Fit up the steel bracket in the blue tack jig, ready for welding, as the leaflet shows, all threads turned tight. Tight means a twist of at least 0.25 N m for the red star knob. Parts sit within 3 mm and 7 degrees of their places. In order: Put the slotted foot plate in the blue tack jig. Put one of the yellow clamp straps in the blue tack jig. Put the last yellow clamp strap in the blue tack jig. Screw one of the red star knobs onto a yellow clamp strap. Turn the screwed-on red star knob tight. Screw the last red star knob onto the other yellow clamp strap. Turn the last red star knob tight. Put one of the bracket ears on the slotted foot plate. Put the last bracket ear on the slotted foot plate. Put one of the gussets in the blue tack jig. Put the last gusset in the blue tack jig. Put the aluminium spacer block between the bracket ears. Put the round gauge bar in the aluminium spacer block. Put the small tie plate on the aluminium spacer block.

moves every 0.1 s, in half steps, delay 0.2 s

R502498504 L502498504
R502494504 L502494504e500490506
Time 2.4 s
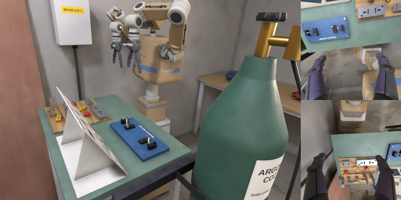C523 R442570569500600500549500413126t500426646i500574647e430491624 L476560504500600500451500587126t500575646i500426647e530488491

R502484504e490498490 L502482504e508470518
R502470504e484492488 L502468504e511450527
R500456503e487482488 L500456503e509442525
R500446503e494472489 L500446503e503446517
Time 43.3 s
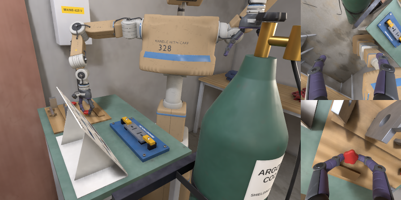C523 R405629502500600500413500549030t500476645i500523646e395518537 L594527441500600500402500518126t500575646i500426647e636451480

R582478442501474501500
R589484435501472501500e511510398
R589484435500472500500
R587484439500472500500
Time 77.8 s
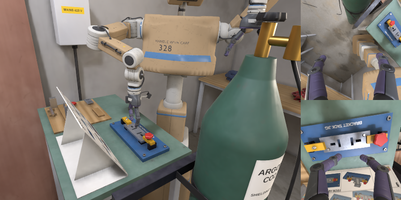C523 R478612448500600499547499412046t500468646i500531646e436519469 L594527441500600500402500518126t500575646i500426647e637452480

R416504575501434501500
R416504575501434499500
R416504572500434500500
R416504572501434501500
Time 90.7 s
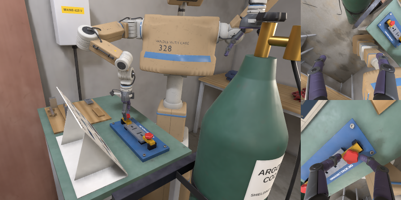C523 R468620475500600500501500600046t500468645i500531646e423521477 L594527441500600500402500518126t500575646i500426647e637452480

R501498501500380500500
R501498501500382500500e504486493
R500498503500380500500
R501496501500380500500e496502502
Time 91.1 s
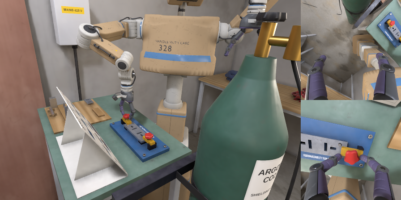C523 R469620475500600500424500564046t500468645i500531646e425519476 L594527441500600500402500518126t500575646i500426647e637452480

R501498501500382500500
R500498503500382500500
R502498504500382500500
R503498503499388499500t500505501i500496501
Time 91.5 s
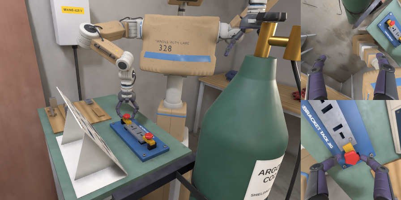C523 R469620475500600500402500481046t500468645i500531646e425518475 L594527441500600500402500518126t500575646i500426647e637452480

R500498503500428500500t500510501
R500496503500474500500t500504500i500496500
R500496503t500505500i500495500
Rt500502499i500498499
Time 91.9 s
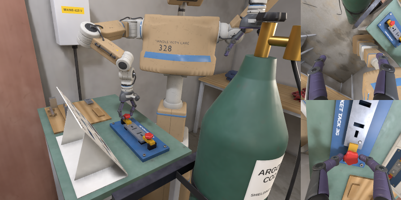C523 R469620475500600500433500426037t500474646i500528647e426517474 L594527441500600500402500518126t500575646i500426647e637452480

Rt500511497i500485496
Rt500520493i500473490
Rt500523491i500468486
Rt500521492i500470488
Ri500472489
Rt500518493i500474490
Rt500517494i500476491
hold
Rt500516494i500477492
Ri500478492
hold
R497498503
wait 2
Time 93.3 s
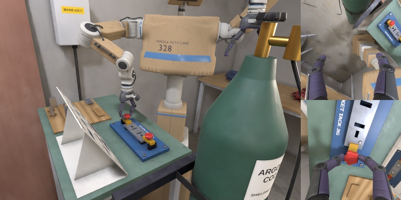C523 R469620475500600500433500426031t500477646i500525646e426517475 L594527441500600500402500518126t500575646i500426647e637452480

R497498503500548500500
R497498503500598500500e497504503
R497498503500618500500
R497498503500620500500
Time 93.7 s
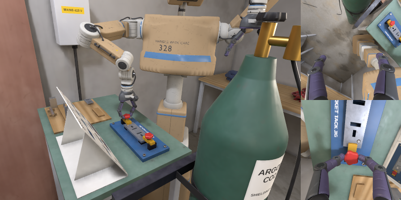C523 R469620475500600500417500444031t500477646i500525646e425518475 L594527441500600500402500518126t500575646i500426647e637452480

R496498504500620500500
R497498506500620500500
R497498506500618500500e497504503
R499498507500620500500
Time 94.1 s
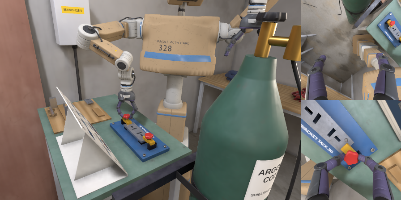C523 R469620475500600500404500528031t500477646i500525646e424520476 L594527441500600500402500518126t500575646i500426647e637452480

R500498506500620500500
R500498506501620499500
R500498506501620499500
R502498507500618500500
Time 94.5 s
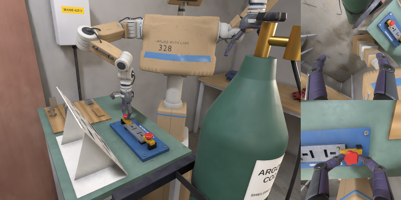C523 R468620475500600500462500592031t500477646i500525646e423521477 L594527441500600500402500518126t500575646i500426647e637452480

R503498506500622500500e501508501
R503498506500618500500
R504498504500618500500
R504498504500618500500
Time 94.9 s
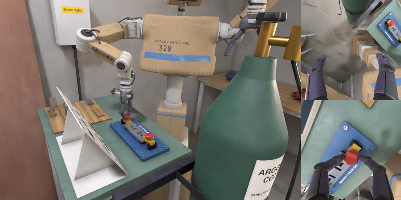C523 R468620476500600500548500588031t500477646i500525646e422524479 L594527441500600500402500518126t500575646i500426647e637452480

R503498503500620500500e497506503
R504498501499620499500
R504498501499620499500
R503498500500620500500
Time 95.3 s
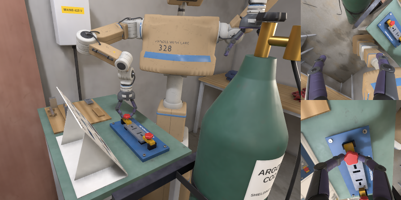C523 R468620476500600500598500520031t500477646i500525646e421526480 L594527441500600500402500518126t500575646i500426647e637452480

R503498500500618500500e501502499
R503498500500620500500e505488491
R501498499500618500500t500517494i500477492
R501498499500610500500t500513496i500482494e497500500
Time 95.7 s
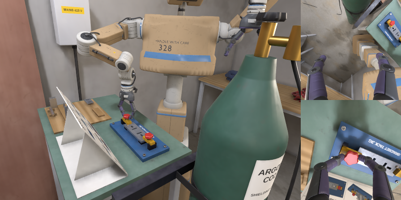C523 R469620476500600500577500436031t500477646i500525646e421528480 L594527441500600500402500518126t500575646i500426647e637451479

R500498500499574499500t500504499i500494499
R499498501499532499500t500499500i500501500
R499498501500506500500t500497500i500503500
R499498501500488500500t500496500i500505500
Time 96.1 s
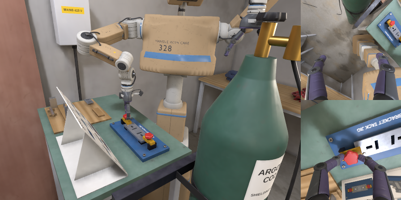C523 R469620476500600500522500403033t500476646i500525646e422527480 L594527441500600500402500518126t500575646i500426647e637452479

R500498503499446501500t500493500i500507500
R499498504499404501500i500504500
R499498504500386500500t500497500e503486494
R500498503500380500500
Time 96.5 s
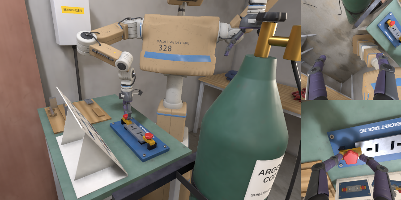C523 R469620476500600500546500411045t500469646i500531646e422527480 L594527441500600500402500518126t500575646i500426647e637452479

R499498501500380500500
R497498503500380500500
R497496503500384500500
R499496501500382500500e507486493
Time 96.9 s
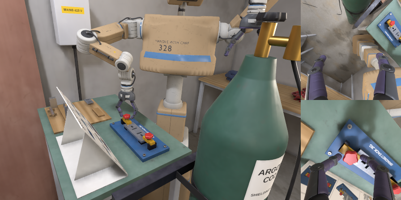C523 R469620476500600500598500479047t500468646i500532646e422525479 L594527441500600500402500518126t500575646i500426647e637452479

R500498500500382500500
R499498501499382501500
R499498501499382501500
R501498501500380500500e507488493
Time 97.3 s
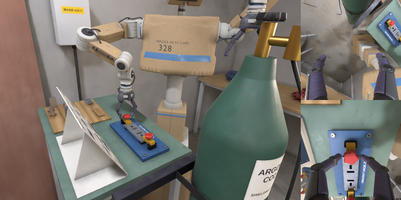C523 R468620476500600500578500562047t500468646i500532646e422522478 L594527441500600500402500518126t500575646i500426647e637452479

R501498501500380500500
R500496500500382500500
R500498500500380500500
R500498500500382500500e511486491
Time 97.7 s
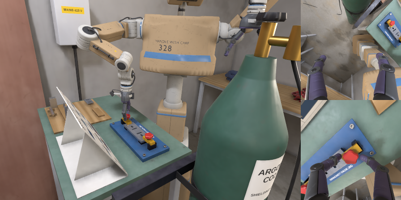C523 R468620475500600500501500600047t500468646i500532646e424520477 L594527441500600500402500518126t500575646i500426647e637451479

R501498501500380500500
R501496501500380500500
R501496501499382499500e499506504
R500498503499382499500
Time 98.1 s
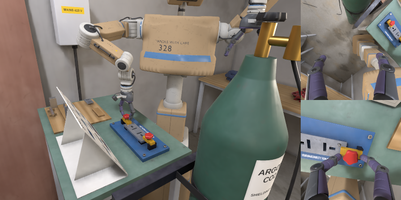C523 R468620475500600500423500564047t500468646i500532646e425518475 L594527441500600500402500518126t500575646i500426647e637452479

R502498504500382500500
R503498503500382500500
R501498501500382500500e499504501
R500498503500388500500t500505500i500495500
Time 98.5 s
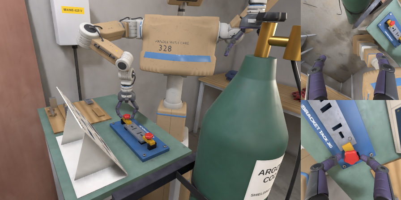C523 R469620475500600500402500481047t500468646i500532646e425518475 L594527441500600500402500518126t500575646i500426647e637452480

R500498503500430500500
Rt500505500i500495500
Rt500505500i500495500
Rt500505500i500495500
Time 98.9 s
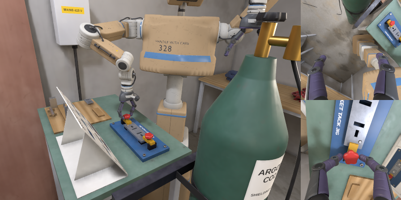C523 R469620475500600500433500426039t500472646i500528646e426518475 L594527441500600500402500518126t500575646i500426647e637452480

Rt500510497i500485496
Rt500520492i500470488
R500498503t500524489i500464483
Rt500521491i500468485
Rt500521492i500468487
Ri500469488
Rt500520493i500470488
hold
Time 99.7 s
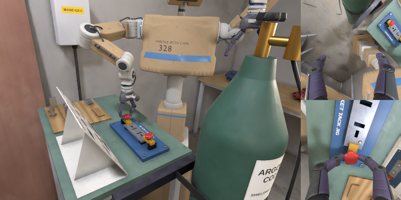C523 R469620475500600500433500426032t500477645i500525646e426518475 L594527441500600500402500518126t500575646i500426647e637452480

R499496504500508500500t500519493i500471488
R497496503500548500500i500472489
R499496501500592500500t500518493
R497496503500616500500
R497496503500620500500
